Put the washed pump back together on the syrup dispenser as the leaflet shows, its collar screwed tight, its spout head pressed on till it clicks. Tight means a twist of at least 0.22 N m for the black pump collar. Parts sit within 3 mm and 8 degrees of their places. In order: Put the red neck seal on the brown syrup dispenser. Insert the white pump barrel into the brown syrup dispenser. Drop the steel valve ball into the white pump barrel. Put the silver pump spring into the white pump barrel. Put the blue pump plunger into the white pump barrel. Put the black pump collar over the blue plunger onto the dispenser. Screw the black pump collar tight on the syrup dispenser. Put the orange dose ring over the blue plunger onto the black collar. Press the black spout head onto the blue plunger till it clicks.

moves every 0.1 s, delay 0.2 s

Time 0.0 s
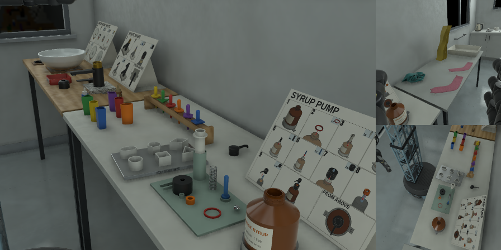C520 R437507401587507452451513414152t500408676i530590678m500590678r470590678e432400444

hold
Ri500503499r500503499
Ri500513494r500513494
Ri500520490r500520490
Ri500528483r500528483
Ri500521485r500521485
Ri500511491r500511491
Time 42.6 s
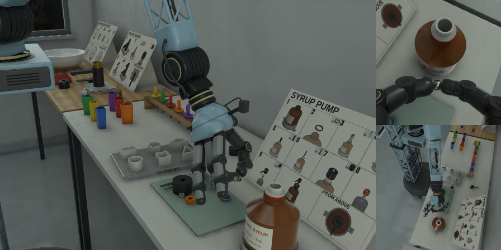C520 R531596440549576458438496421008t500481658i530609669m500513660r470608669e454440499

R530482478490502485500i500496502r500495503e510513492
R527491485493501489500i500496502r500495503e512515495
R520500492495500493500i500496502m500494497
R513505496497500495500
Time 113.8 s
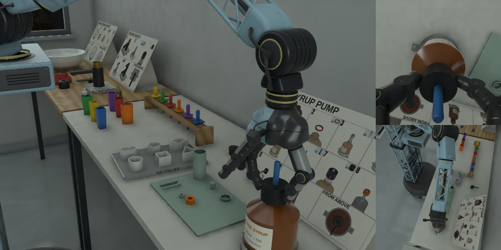C520 R544597428501600500430500571047t500464676i530609670m500534678r470608670e479472507

hold
Rt500510498i500498501m500483496r500499501
Rt500504499i500499501m500494499r500501500
Rt500499500i500500501m500501500
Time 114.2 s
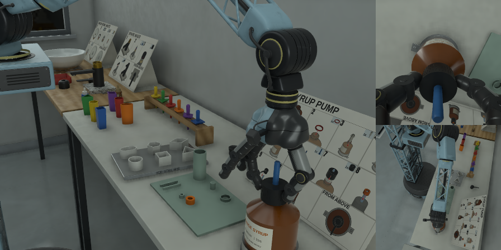C520 R544597428500600500430500571047t500464676i530607670m500534678r470606672e479473507

Ri500501500
R502500503t500499500r500502499
Rm500499500
Rt500498500m500502500r500502499
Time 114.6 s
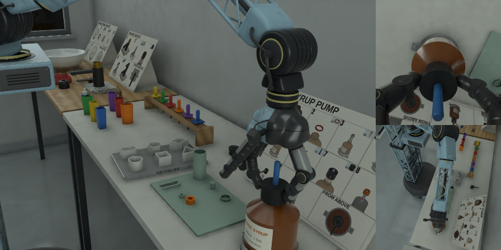C520 R545597429500600500430500572052t500461676i530607671m500537678r470606671e479473507

Rt500494500i500505496m500506500r500505496
Rt500493500i500509493m500507500r500510492
Rm500504500r500512491
Rt500498500i500509493m500501500r500511492
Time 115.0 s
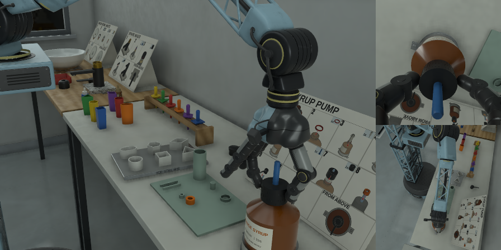C520 R545597429500600500430500572061t500457676i530608670m500542678r470608670e479473507

Ri500515487
Rr500505496
Ri500512490r500505496
Rr500505495
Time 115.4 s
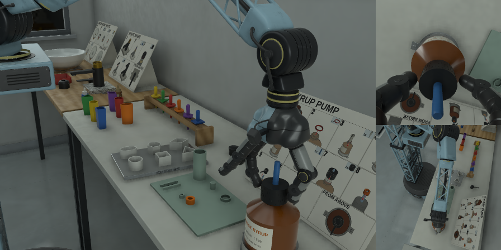C520 R545597429500600500430500572065t500455676i530618663m500543678r470619662e479473507

Ri500505496r500505495
Ri500504496r500505496
R500500500500499500500i500502498
R500499500500493500500
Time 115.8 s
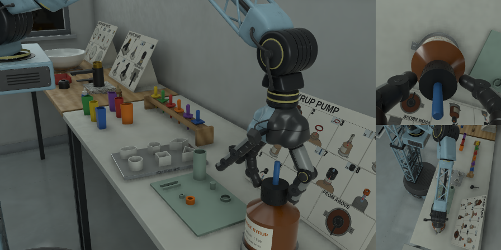C520 R545597429500600500430500572065t500455676i530623658m500543678r470621661e479473507

R500499499500486500500r500501499
R500499499500477500500
R500500499500471500500t500502500m500498500
R500500500500473500500t500505500m500495500
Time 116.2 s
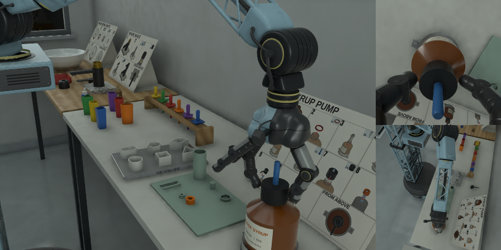C520 R545597429500600500418500557065t500455676i530625657m500543678r470625657e478472506

R500500499500480500500t500509500m500492500
R500500500500489500500t500511500m500489500
R500500500500498500500t500501500m500498500
R500500501500510500500t500507498i500497502m500488497r500497502
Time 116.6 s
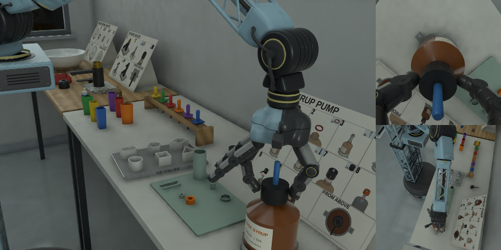C520 R545597428500600500405500530052t500462676i530625657m500537678r470625657e477470503

R500500501500519500500t500517495i500493506m500473491r500494505
R500500501500524500500t500527491i500493506m500460484r500493506
R500499500500523500500i500492506r500492506
R499499500500515500500t500527492i500492506m500460485r500492506
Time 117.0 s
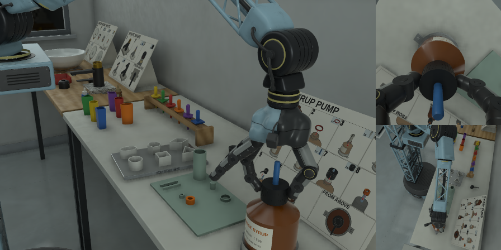C520 R545597429500600500413500550048t500463675i530619662m500534677r470620661e478471505

Ri500492506r500492506
Ri500492505r500492505
Ri500492505r500492505
Rt500521494i500495503m500469490r500495503
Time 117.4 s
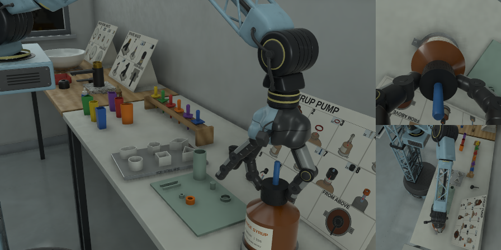C520 R545597429500600500419500559048t500463675i530610669m500534677r470610668e479472506

Rt500507499i500502499m500489498r500502499
Rt500499500i500505497m500500501r500505497
Ri500505497m500501500r500505497
hold
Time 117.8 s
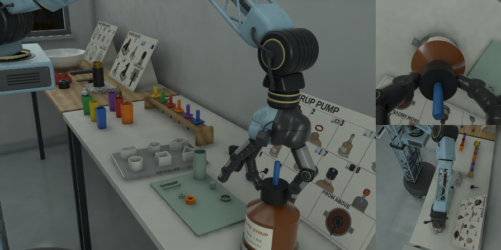C520 R545597429500600500419500559050t500462676i530608670m500535678r470608670e479472506

Rt500500499m500500499
Rt500498500m500502500
Rt500494500i500505497m500506500r500505497
Rt500494500i500509493m500506500r500509493
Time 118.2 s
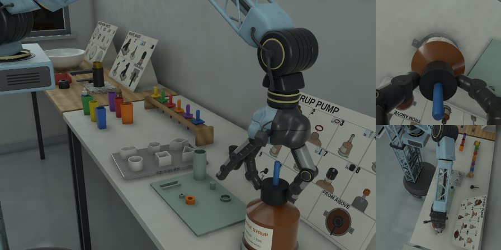C520 R545597429500600500420500560054t500460675i530610668m500537678r470611668e479472506

Rt500496500i500510492r500510492
Ri500505496r500505496
Ri500509492
Rr500505496
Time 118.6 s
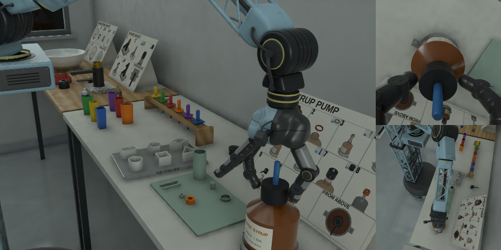C520 R545597429500600500420500561064t500455675i530618663m500542678r470618663e479472506

Ri500505496r500505496
Ri500505496
R500498500i500503497
R500490500
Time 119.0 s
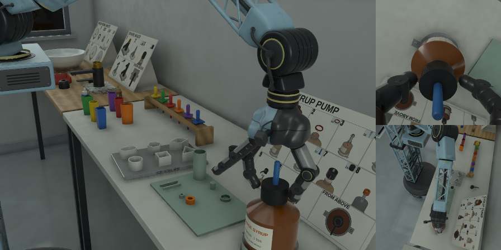C520 R545597429500600500420500561064t500455675i530624658m500543678r470623658e479472506

R500479500i500502498
R500463500
R498452502500499500500t500501500i500503497m500499500
R493445508500493500500t500505500i500502498m500495500
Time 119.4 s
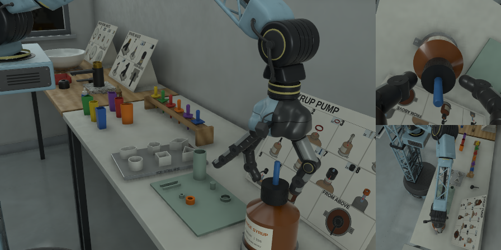C520 R545589428500600500420500561064t500455675i530623659m500543678r470624657e477468507

R484451517500486500500t500508500m500492500
R473475530500478500500t500511500m500489500e474457517
R464504541500471501500t500511500m500489500
R461526544500466501500t500504500m500495499r500499501
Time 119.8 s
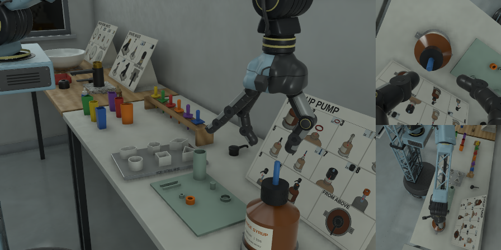C520 R539570435501600500411501545051t500462676i530622660m500535678r470624657e468451513

R463534543500464501500t500513497i500499500m500480494r500496503
R464538541500463501500t500501500i500503497m500499500r500500499
R466541539500462501500t500502500m500499501r500501499
R467543537500461501500t500511497i500503497m500487496r500498502
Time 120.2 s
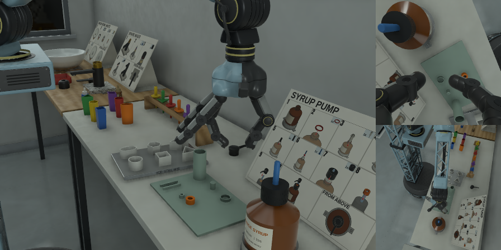C520 R523583453501600500400501495026t500472674i530619662m500521675r470622659e460441517

R468545536500462501500t500500501i500505496m500503501r500502499
R469547534500466500500m500506502
R472548531501470500500i500505496e504508480
R478544524501476500500i500504496e507513480
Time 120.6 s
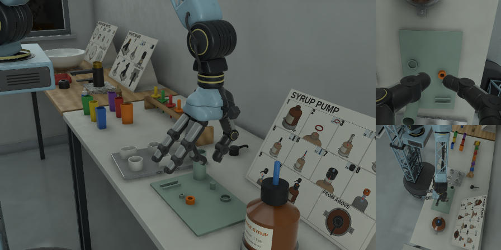C520 R510602468500600499417500444026t500473675i530621660m500523677r470624657e458440514

R485538517500482500500e509515483
R491530511500488500500
R496521505500493500500i500501499
R498513501
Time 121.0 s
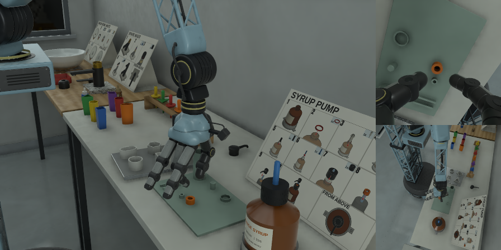C520 R503620476500600500438500422033t500471676i530625657m500527678r470625657e462446507

R500508500
hold
R500501500
hold
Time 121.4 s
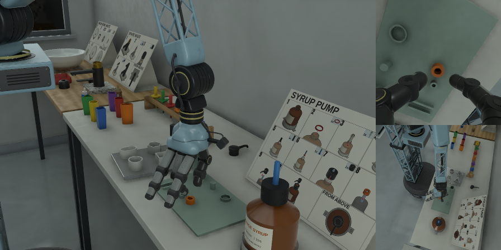C520 R503623476500600500439500421033t500471676i530625657m500527678r470625657e464448506

hold
R500507500
R500514500
R500516500
R500513500
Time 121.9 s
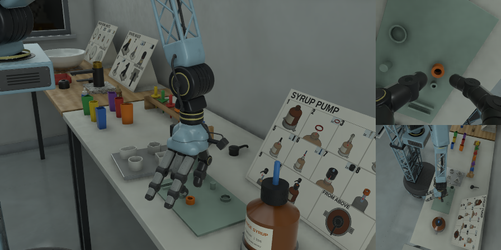C520 R503625476500600500439500421033t500471676i530625657m500527678r470625657e465451505

R499509501
R499506501
R500503500
R500501500
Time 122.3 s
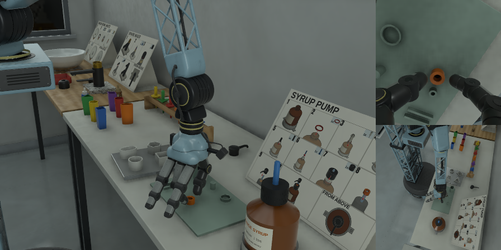C520 R503630476500600500439500421033t500471676i530625657m500527678r470625657e467454503

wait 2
Rt500503500m500497500
Rt500507500m500494500
Rt500510500m500490500
Rt500501500m500499500
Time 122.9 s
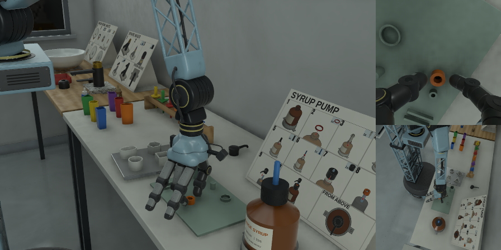C520 R503631476500600500439500421030t500472676i530625657m500526678r470625657e467454503

Rt500503499i500497502m500494498r500498501
Rt500504498i500494505m500493497r500496504
R500495500t500506499i500493506m500492498r500493506
R500486500t500504499i500493506m500496499r500494505
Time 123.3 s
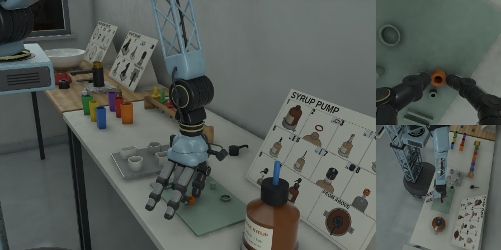C520 R503631476500600500439500421018t500478675i530622659m500519677r470621660e467454503

R504474496500502500500i500492506m500497500r500494505
R509463490500505500500t500503499i500492506m500497499r500494504
R516455482500508500500t500498501i500509492m500504502r500509492
R522451475500511501500
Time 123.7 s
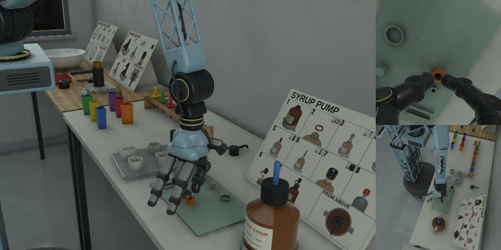C520 R504623475501600500437500422009t500481674i530614665m500514676r470615665e463447506

R527451471500513501500t500500501i500509493m500499500r500508493
R529452468500515500500t500499501i500505497m500501501r500504497e492490504
R530454466500515500500
R531455464500516500500t500503499i500498502m500496499r500499501
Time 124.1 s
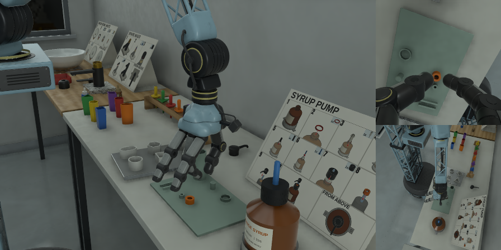C520 R513603465500600500425500434012t500481675i530623658m500516677r470623658e459441511

R533458464500516500500t500501500i500499500m500499500r500499500
R534460463500516500500m500498500
R534461461500515500500t500504499i500500499m500494498r500498502
R535463461500513500500t500499500i500504496m500501500r500502499
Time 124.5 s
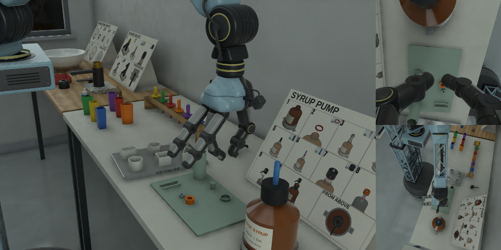C520 R528582448500600500411500455010t500482675i530621661m500515677r470623658e459442510

R534471463500511500500t500503499i500504496m500496499r500499501
R531482465500509500500t500500501m500504502r500501499
R524495473500506500500t500500501
R514507483500504499500i500505496m500503501
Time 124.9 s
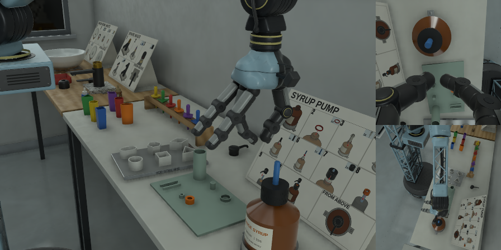C520 R540570435500600500405500470006t500483675i530618662m500512677r470623658e465450504

R506512493
R501510498
R500506500i500504496
hold
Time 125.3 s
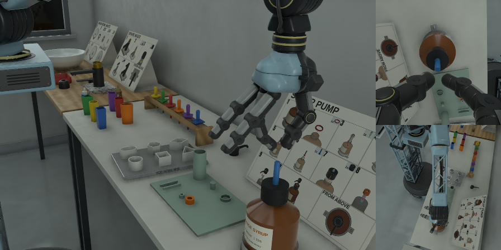C520 R546572428500600500403500474009t500483676i530622659m500515678r470624657e468456501

hold
Ri500504496
hold
Rt500496502m500504502
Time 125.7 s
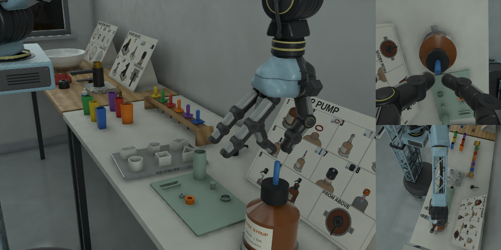C520 R546573429500600500403500474009t500482676i530621660m500515678r470624657e468456501

Rt500482506m500522506
Rt500453507m500544506
Rt500440502m500555502
Rt500444495i500503497m500552495
Rt500465493m500535493
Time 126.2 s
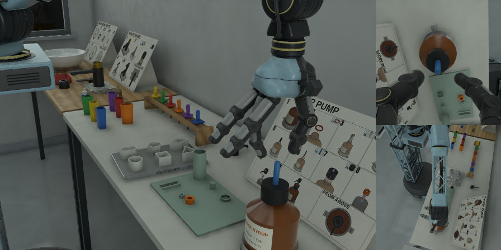C520 R546573429500600500403500474106t500435684i530621660m500564685r470624657e468456501

Rt500481494
Rt500490496i500503497
Rt500493497
R498501502t500500498i500505496m500498499
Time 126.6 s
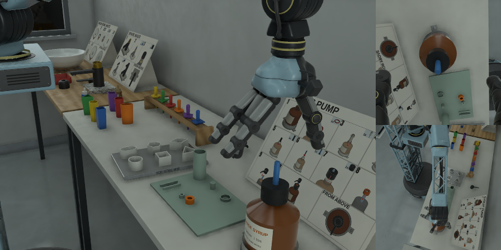C520 R546573429500600500403500474152t500409677i530620661m500590679r470624657e468456501

R494503507500499500500t500506499m500494499
R490505512500498500500t500509500m500491500
R487507514500497500500t500510500m500490500
R487509514500496501500t500510500m500490500
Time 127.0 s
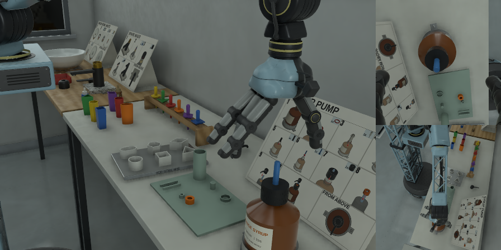C520 R543575432500600500404500472143t500416676i530623659m500582678r470624657e467454502

R488510514500496501500t500508500m500490500
R489510514500495500500t500507500m500490500e494491504
R488510514500495500500t500506500m500489500e494491503
R487510513500495500500t500506499m500489500
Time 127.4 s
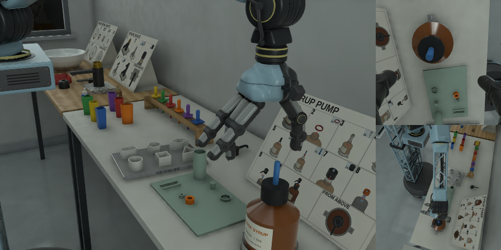C520 R538579438500600500406500466120t500425677i530623659m500569678r470624657e465450505

R488510514500495500500t500507499m500489500
R488510514500495500500t500508499m500489500
R488510513500495500500t500508500m500489500
R488511513500495500500t500509500m500488498
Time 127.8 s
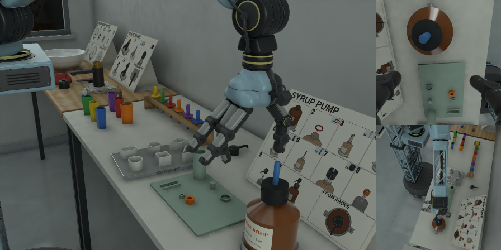C520 R533583443500600500409500459098t500434676i530623659m500555678r470624657e463447507

R488511513500494501500t500509500m500488492
R488511513500494501500t500509500m500488488
R488511513500494500500t500509500m500490485
R488511513500494500500t500509500m500491489
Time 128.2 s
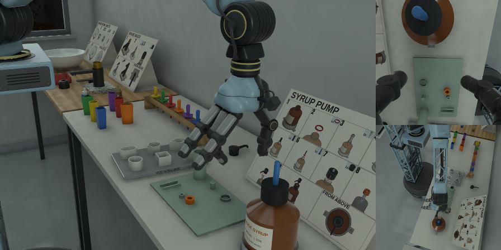C520 R528587448500600500412500453075t500442676i530623659m500540671r470624657e462445508

R488511513500494500500t500510496m500491494
R489511513500494500500t500511490m500497498
R489511513500494500500t500511486m500496500
R488512513500493500500t500510485
